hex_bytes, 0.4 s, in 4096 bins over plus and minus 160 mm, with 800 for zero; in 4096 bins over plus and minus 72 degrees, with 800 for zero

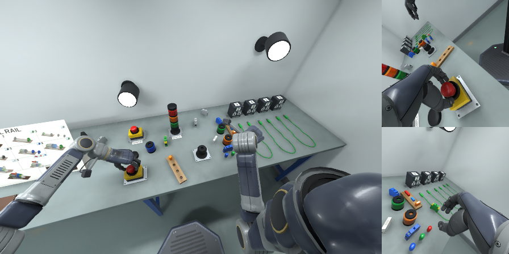R 271 504 394, 7 94 34, 78 -26 57, 28, tips 15 26 124, 24 68 125, 7 69 125, -10 40 66, -21 39 59. L -310 622 289, 0 100 0, -98 0 -18, 44, tips 15 -17 124, 24 -77 125, 7 -76 126, -10 -41 65, -21 -39 59. Base. Camera 1516, 0 73 68, 100 0 0

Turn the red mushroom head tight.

8007FC7FC800800800B6E8008008008008008008008008008008008008008008008048018057FC80233C8B8800800800800800800800800800800800800800800800800800800
